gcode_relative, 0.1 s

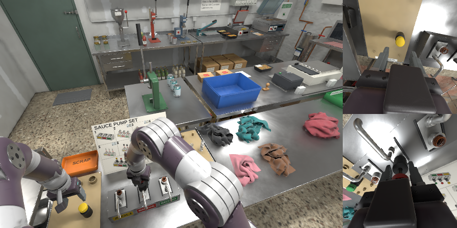R 416 9 953, -1 0 -100, 40 92 -1, 47. L 403 286 995, 0 0 -100, 2 -100 0, 58. Base. Camera 24 -22 1698, 73 -22 -65, -28 -96 0

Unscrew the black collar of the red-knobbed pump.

T1 G91 G1 X0.6 Y-0.1 Z-0.1 A-0.1 B-0.5 C-12.7 S47.2
